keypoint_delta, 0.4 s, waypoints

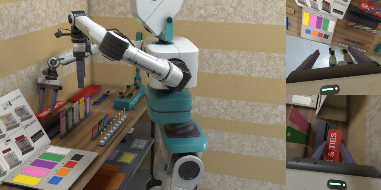R -512 725 1738, -14 91 -40, -95 -1 31, 59. L -258 457 1437, 0 100 3, -12 -3 99, 124. Base. Camera 1623, 0 34 94, 100 -1 0

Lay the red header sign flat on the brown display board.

R532414486502496496516504495 L515518504490478472488503639 B500500500
